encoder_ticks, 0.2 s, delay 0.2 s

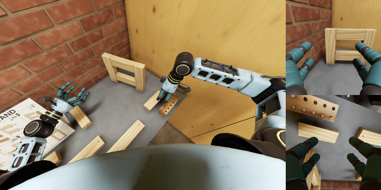R joints 61 58 -71 124 79 -85 -85, 384 -160 974, 0 17 -99, -84 53 9, 55, tips 19 -36 131, 19 36 131, -19 36 131, -19 -36 131. L joints -37 33 19 120 129 -29 -2, 452 286 1025, 86 -51 0, -51 -86 1, 79, tips 18 48 131, 19 -48 131, -19 -48 131, -19 48 131. Torso joints 765. Base. Camera 119 -9 1449, 51 -7 -86, -13 -99 0
2741,2713,1245,3464,2946,1082,1086,55,19,-36,131,19,36,131,-19,36,131,-19,-36,131,1632,2418,2265,3417,3516,1722,2028,79,18,48,131,19,-48,131,-19,-48,131,-19,48,131,765,0,0,2048

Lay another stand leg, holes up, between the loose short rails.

2741,2719,1246,3480,2944,1082,1096,56,19,-36,131,19,36,131,-19,36,132,-19,-36,131,1620,2410,2276,3426,3519,1715,2023,79,18,47,131,19,-48,131,-19,-48,131,-19,48,131,765,-36,10,2105
